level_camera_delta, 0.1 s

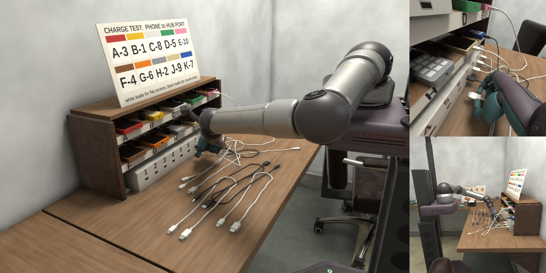R -37 452 969, -42 88 23, 48 0 88, 4, tips 17 33 106, 18 59 109, 6 45 62, -10 43 56, -22 42 51. Base. Camera 479, -2 37 93, 100 5 0

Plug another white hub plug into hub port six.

R490503507500500501496t501510495i502488493m500500500r500500501l500500500 B500500500
